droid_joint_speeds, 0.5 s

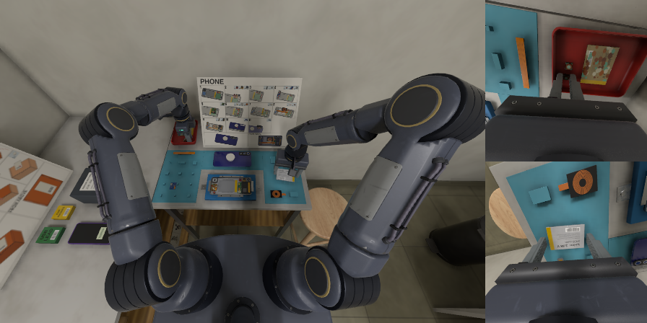R joints -4 35 0 112 -33 39 41, 426 -180 792, 0 0 -100, 16 99 0, 80. L joints 11 60 14 57 -35 68 -76, 624 253 783, -3 0 -100, 100 5 -3, 14. Torso joints 442. Base. Head 0 56. Camera 45 0 1444, 56 0 -83, 0 -100 0

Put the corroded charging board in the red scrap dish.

[0.00, 0.03, -0.01, 0.00, -0.01, -0.03, 0.01, 0.37, 0.00, 0.00, 0.00, 0.00, 0.00, 0.00, 0.00, 0.88, 0.000, 0.000, 0.000, 0.000, 0.00, 0.00]
